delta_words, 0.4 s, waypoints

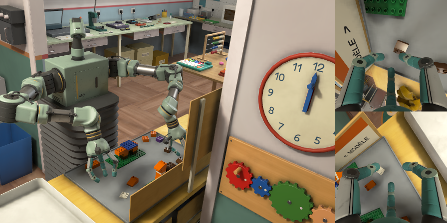R -183 790 1010, 33 88 -35, -90 40 17, 59, tips 0 -37 147, 33 19 147, -33 19 147. L 150 856 1321, 42 90 -9, -90 43 8, 38, tips 0 28 147, 23 -13 147, -23 -13 147. Base. Camera 1723, 4 44 90, 100 -8 0

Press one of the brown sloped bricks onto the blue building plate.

R right 0 close 1t500500500i500500500m500500501 L left 14 down 6 near 8 tipnear 5 ccw 27 tipleft 17 open 18t500507500i509495500m491495500 B500500500
